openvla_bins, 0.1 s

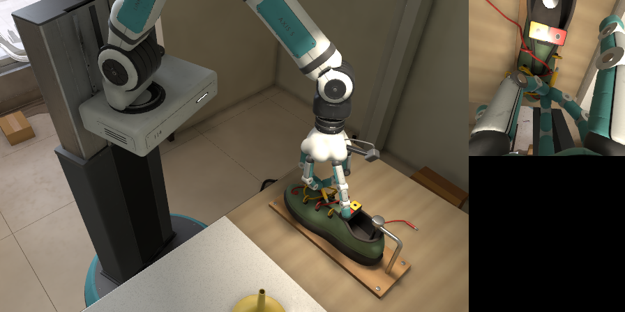R 195 66 926, 0 83 55, -100 0 -1, 0, tips 0 -8 136, 102 -33 138, 6 5 137, -6 5 138, -107 -35 135. Base. Camera 825, 0 -73 -69

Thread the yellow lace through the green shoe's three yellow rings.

128 130 130 128 128 128 0 128 128 128 128 128 128 128 128 128 128 128 128 128 128 128 128 128 128
